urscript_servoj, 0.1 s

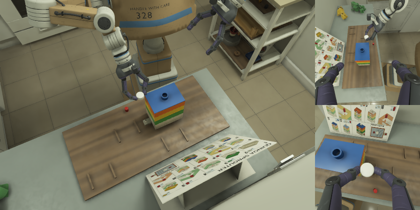R joints 124 36 -108 122 -63 -12 -113, 470 -182 208, 57 19 -80, 31 -95 0, 25, tips 0 -22 145, 0 20 146. L joints 151 23 -132 89 -10 54 -152, 427 61 403, 11 -65 -75, -99 -16 0, 112, tips 0 65 146, 0 -64 147. Torso joints 508. Base. Camera 960 -238 988, -47 13 -87, 27 96 -1
servoj([2.1581, 0.6278, -1.8906, 2.1284, -1.0955, -0.2035, -1.9645]) # right
rq_move(205) # right
set_thumb([0.000, -0.022, 0.145]) # right
set_index([0.000, 0.020, 0.146]) # right
servoj([2.6281, 0.4034, -2.3104, 1.5593, -0.1803, 0.9361, -2.6504]) # left
rq_move(28) # left
set_thumb([0.000, 0.065, 0.146]) # left
set_index([0.000, -0.064, 0.147]) # left
set_torso([0.508])
set_base([0.000, 0.000, 0.0000])

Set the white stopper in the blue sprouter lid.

servoj([2.1592, 0.5137, -1.8553, 2.0293, -1.0586, -0.1531, -2.0096]) # right
rq_move(235) # right
set_thumb([0.000, -0.006, 0.140]) # right
set_index([0.000, -0.003, 0.137]) # right
servoj([2.6293, 0.4037, -2.3093, 1.5572, -0.1804, 0.9388, -2.6495]) # left
set_torso([0.507])
set_base([0.000, 0.000, 0.0002])
